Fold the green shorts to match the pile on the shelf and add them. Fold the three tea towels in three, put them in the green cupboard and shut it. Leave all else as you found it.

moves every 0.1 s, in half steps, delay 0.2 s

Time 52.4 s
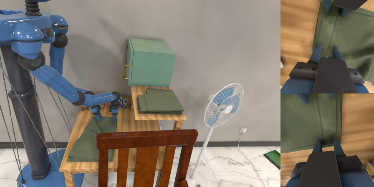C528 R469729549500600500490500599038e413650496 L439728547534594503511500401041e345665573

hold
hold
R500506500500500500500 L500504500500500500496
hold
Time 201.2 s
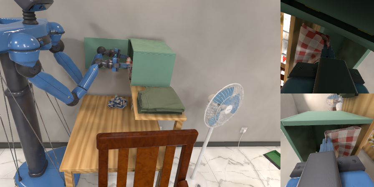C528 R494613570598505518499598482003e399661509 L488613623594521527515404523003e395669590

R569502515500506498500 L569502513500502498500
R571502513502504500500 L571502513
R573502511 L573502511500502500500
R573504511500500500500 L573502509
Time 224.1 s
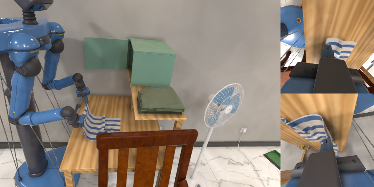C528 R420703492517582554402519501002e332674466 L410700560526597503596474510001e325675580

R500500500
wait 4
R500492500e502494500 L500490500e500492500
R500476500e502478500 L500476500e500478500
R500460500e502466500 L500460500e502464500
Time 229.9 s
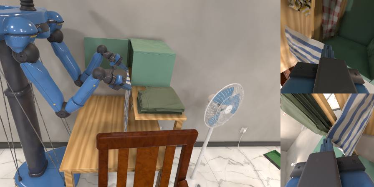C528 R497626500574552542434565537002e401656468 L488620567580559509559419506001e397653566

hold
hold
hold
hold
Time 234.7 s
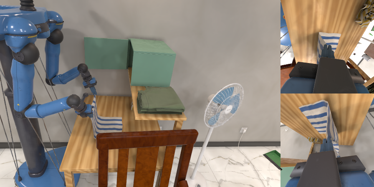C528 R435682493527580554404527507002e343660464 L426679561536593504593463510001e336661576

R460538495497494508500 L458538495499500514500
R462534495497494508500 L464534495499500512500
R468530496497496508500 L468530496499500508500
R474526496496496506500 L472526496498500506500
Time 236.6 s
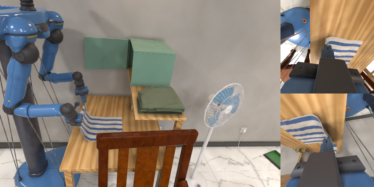C528 R415701491510586550401513498002e330656465 L406697559519598502598481511001e321656582

R524518498496524506500 L532516498
R526520498497524508500 L536518497
R528520498495522508500 L534522497500500502500
R528522498495522512500 L534526497498500506500
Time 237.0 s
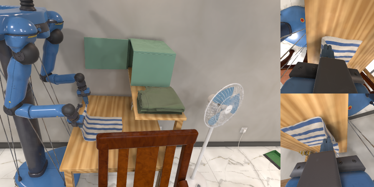C528 R419703491513587547401509510002e331656464 L411700558520598502597480511001e325657580

R528524498495524514500 L536528497499500510500
R528526498497522514500 L536528497499500512500
R528526498497520512500 L534528497499500510500
R526524498495520512500 L534530497499500510500
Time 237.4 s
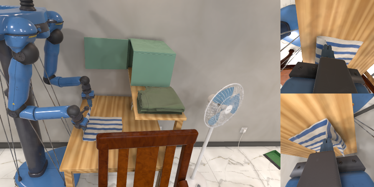C528 R425709490513590542404501528002e338659462 L419706558516599502598484511001e334660576

R524524498495520514500 L534530497499500510500
R524524498497520514500 L530526498499500512500
R524522498497518514500 L526524498499500516500
R522520498497516514500 L526524498497500516500
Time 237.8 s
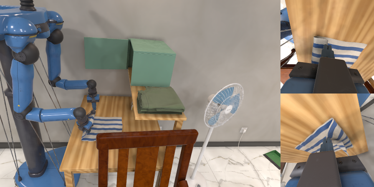C528 R431714490509592537410492542002e346661462 L427713557507600501599493511001e345662573

R522520498499516514500 L526524498497500516500
R522520498499516514500 L524524498497500518500
R520520499497516514500 L522524500499500518500
R518518499497514512500 L520522500499500516500
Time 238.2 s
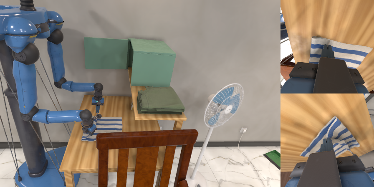C528 R436719490504594535418483554002e355662463 L433719556495600499599505511001e357663570

R514514499499512510500 L518518499499500512500
R510512499501510508500 L514514499499500508500
R508510501500506506500 L510512499498500506500
R508510501500504506500 L508512499498500506500
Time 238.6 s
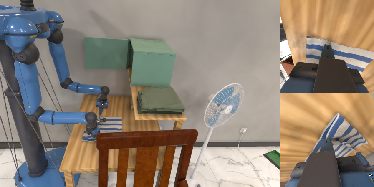C528 R441724489498594533427476563002e363663463 L438724556482598498598518511001e370662569

R508510499500504506500 L508512501498500506500
R508510499500506506500 L508514501501500508500
R508510499498506506500 L508512499501500508500
R506510500498504506500 L506510500498500506500
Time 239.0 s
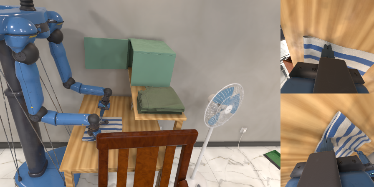C528 R442726489495594534430472566002e366663464 L440727556477597497597523510001e374661568

R504506500500502504500 L504506502
L502504500
hold
hold
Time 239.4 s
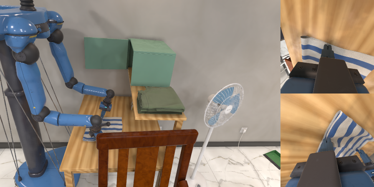C528 R444728489492594534433470568002e369663464 L441729557473596497596527510001e379660568

L498502500
R500502500500500500510 L498502500500500500510
R502502500496496498506 L502502500502500498506
R504502498492490495516 L504502500501500492516
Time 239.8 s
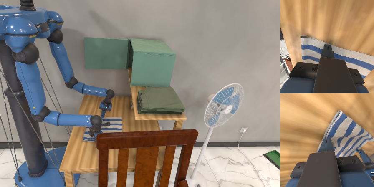C528 R444728489492594534433470568002e369663464 L441729556473596497596527510001e379660568

R508500495487486491500 L506502502501502486500
R510502495483482487517 L510500501502502480527
R514502493481486481500 L516500501504500476500
R517500489480490479524 L518502503502500476515
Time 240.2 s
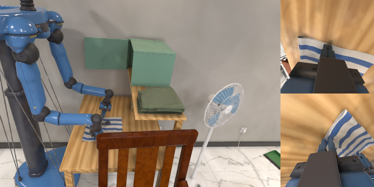C528 R445729489494596526426478564008e369663464 L443729557481598498598520510009e376660568

R521500486485494483500 L524500502502500478500
R525500486489496487500 L530500504503500484500
R527502484493498492500 L532502504501500492500
R529500486 L534500503
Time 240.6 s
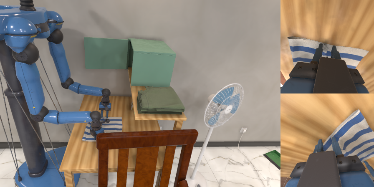C528 R449729486506599513420497560032e367663464 L448729557498600500599502510031e370662569

R529498492498494500500 L534498501
R530496498498488502500 L532496500500500498500
R535490505496480502500 L532492498
R537488511494472502500 L530490498500500498500
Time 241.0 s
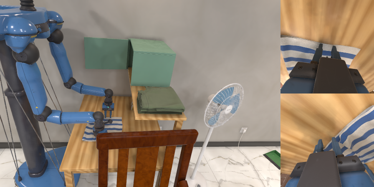C528 R456729484507599511418500557032e372663464 L455729558500600500599500510031e376661568

R539488515494468502500 L530490498500500498500
R541488515494468502500 L532490496500500496500
R541488515494470502500 L534492495
R541490517494470502500 L536492497
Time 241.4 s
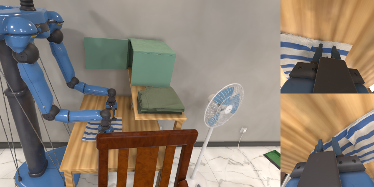C528 R465726487503600507406500535032e385661467 L463727557502600500599498510031e383659567

R544494521494468502500 L538494499
R546500525494470500500 L542496499500500502500
R546502527494470500500 L544498499
R544502527496470500500 L544500501500500502500
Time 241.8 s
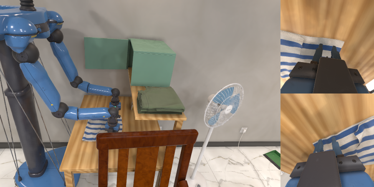C528 R475725491500600503401500512032e398657471 L472726556502600500599498510031e392655566

R538502521498476500500 L536500501500500502500
R525502514498484500500 L524498500500500502500
R513498507498492498500 L512498499
hold
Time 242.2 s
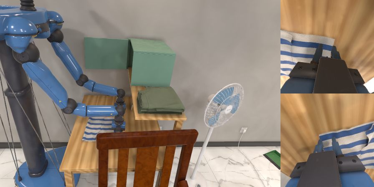C528 R483726496499600500400499495032e407653474 L479726556500600500599500510031e400651565

hold
R498500500
hold
R502504502500500502500 L502504500498500502500
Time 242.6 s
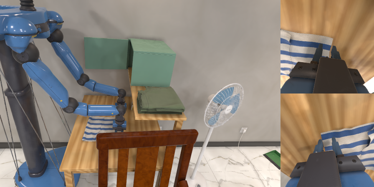C528 R484726496500600500400500493032e408652475 L480726556500600500599500510031e403649565

R504508502500498504500 L504506500498500504500
R508510501500498506500 L506510500500500506500
R510512503499498508500 L506514500501500508500
R506514502 L506516500
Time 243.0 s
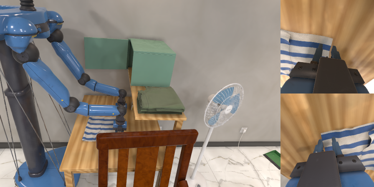C528 R484727497498600500400498492032e410651476 L481727556498600500599502510031e404648565

R502514500 L502514502
R500512500 L498512502
R500508500 L498508500
R500506500 L500504500
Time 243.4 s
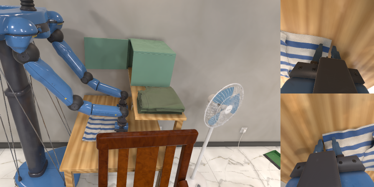C528 R486731497494600499401494491032e415647477 L482731557495600500599505510031e410645565

R500504500 L500504500
hold
hold
R498502500500500502494 L500500500498500500494
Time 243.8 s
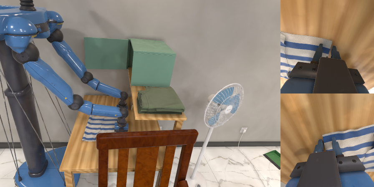C528 R486732497495600499401495491031e416646477 L482732557495600500599505510031e410644565

R498502500500500502488 L500500498498500502488
R496502500 L496500498
R492502499500500502485 L494502498500500500481
R490502499 L492502501
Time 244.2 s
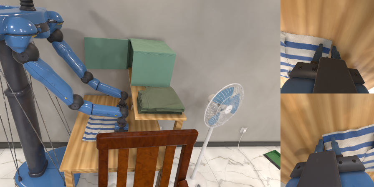C528 R486732497494600499401494491021e416646477 L482732556494600499599506510031e411644565

R490502499500500500493 L490502501500500502493
R490502499500500500493 L492502499
R492502499500500502495 L492502499500500502500
R494502498 L492502501
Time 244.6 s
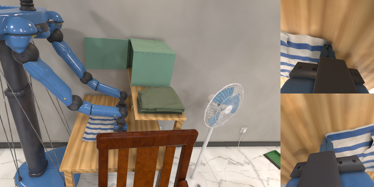C528 R484732497494600499401494491003e415647477 L480731556494600499599506510006e409645565

R494504498 L492502501
L494502500500500502495
hold
L500502500
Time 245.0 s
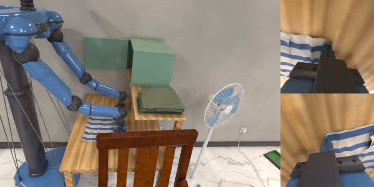C528 R483732497493600500401493491002e414648477 L479732556493600499599507510002e408646565

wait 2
L502498500500500500514
L502494500500500498528
L504488502
L500484502502500496534
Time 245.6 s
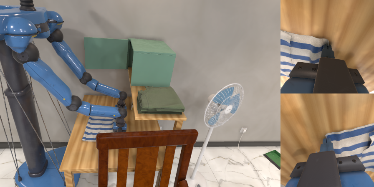C528 R483732497493600500401493491002e414648477 L479731556493600499599507510001e407646565

L494488498502500494500
L488496497502500494500
L490506499500500496500
L496514500
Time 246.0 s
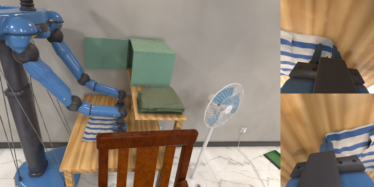C528 R483732497493600499401493491002e414648477 L478729556497600500599503510035e404649565

L500514500
L502508500
L500506500
L500506500
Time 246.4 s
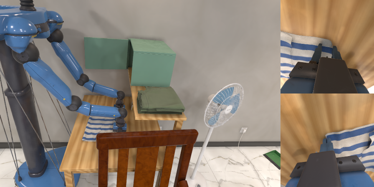C528 R483732497493600499401493491002e414648477 L477731556498600500599502510035e402650565

hold
hold
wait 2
L502496500
L504488500
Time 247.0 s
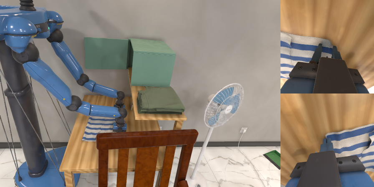C528 R483732497493600500401493491002e414648477 L477731556498600500599502510035e402650565

L514490501
L522496502
L518504503
L506510502
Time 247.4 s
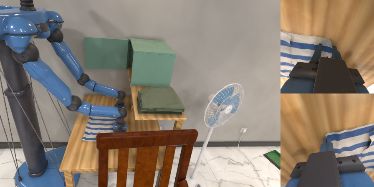C528 R483732497493600499401493491002e414648477 L479730556498600500599502510035e403649565

L502510500
L500506498
L500502498
L500502500
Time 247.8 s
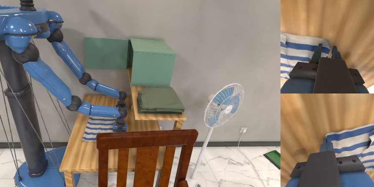C528 R483732497493600499401493491002e414648477 L481732556498600499599502510035e407647565

hold
hold
L500502500500500500494
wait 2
L498502500
hold
L500502500
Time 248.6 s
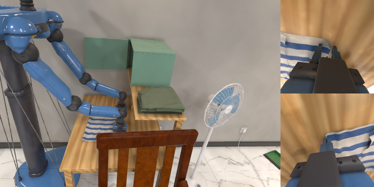C528 R483732497493600499401493491002e414648477 L481732556498600500599502510030e407646565

L500502500500500502492
L498502500
L496502498500500500495
L494502498
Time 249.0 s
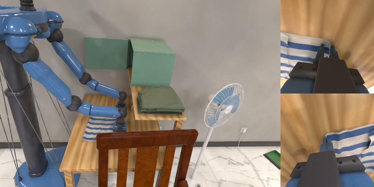C528 R483732497493600499401493491002e414648477 L480732556497600500599503510022e407646565

L492502499500500500494
L492502499
L494502500500500500497
L494502500
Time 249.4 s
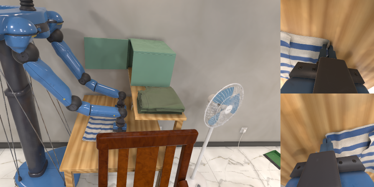C528 R483732497493600499401493491002e414648477 L479732556497600500599503510010e406647565

L494502498500500500495
L492502499
hold
L496502500
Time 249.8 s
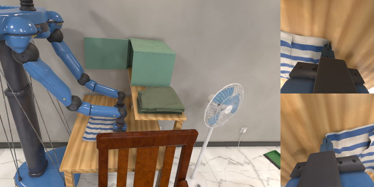C528 R483732497493600499401493491002e414648477 L477732556497600500599503510002e403649565

hold
hold
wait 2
R496500500500500498500 L500498498
R494494500500500496500 L498494498500500498500
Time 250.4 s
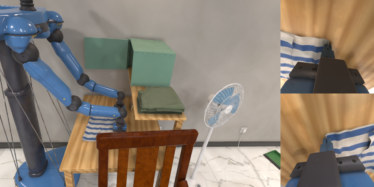C528 R483732497493600499401493491002e414648477 L477732556497600500599503510002e403649565

R494488498500500494500 L494486498500500496500
R494482498501500492500 L492482501500500494500
R490480499501500490500 L492480501502500494500
R488480501501500490500 L490482499502500494500
